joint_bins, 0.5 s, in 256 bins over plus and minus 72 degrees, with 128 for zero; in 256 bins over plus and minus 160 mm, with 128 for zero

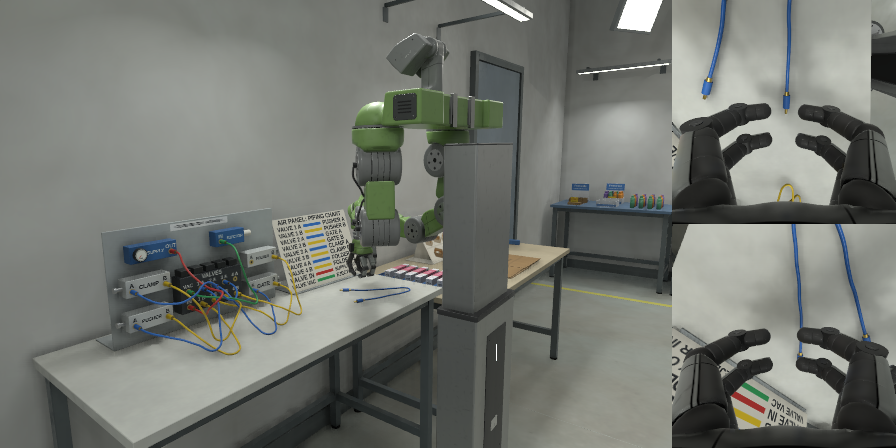R joints 15 -13 62 60 54 -140 -93, 480 -304 106, 0 0 -100, -67 74 0, 26, tips 18 -21 131, 18 21 131, -18 21 131, -18 -21 131. L joints -47 -3 77 20 39 -116 65, 402 -149 100, 0 -1 -100, -93 36 0, 26, tips 18 21 131, 18 -21 131, -18 -21 131, -18 21 131. Torso joints 802. Base. Camera -610 1202 578, 63 -76 -16, -77 -64 -2

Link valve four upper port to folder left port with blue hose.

132 126 129 130 128 127 125 52 128 128 128 128 128 128 128 128 128 128 128 128 125 133 114 128 122 140 123 52 128 128 128 128 128 128 128 128 128 128 128 128 128 128 128 128
